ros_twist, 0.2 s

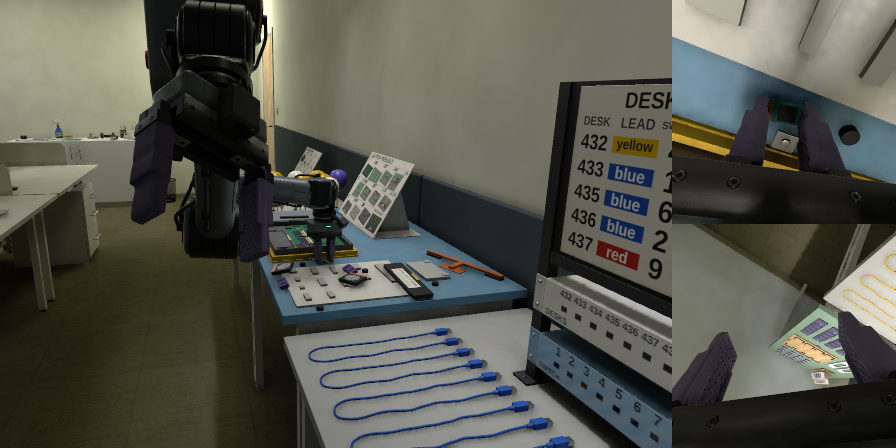R -14 -707 389, -10 -67 -74, 75 43 -49, 94. L 338 269 16, 1 0 -100, -98 -20 -1, 29. Base. Camera -19 -1100 490, 27 93 -25, 96 -27 1

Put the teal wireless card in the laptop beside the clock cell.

right_twist: {linear: {x: 0.000, y: 0.000, z: 0.000}, angular: {x: 0.00, y: 0.00, z: 0.00}}
right_gripper: {position: 0.094}
left_twist: {linear: {x: 0.001, y: 0.047, z: 0.107}, angular: {x: 0.00, y: 0.00, z: -0.22}}
left_gripper: {position: 0.023}
cmd_vel: {linear: {x: 0.000, y: 0.000}, angular: {z: 0.00}}
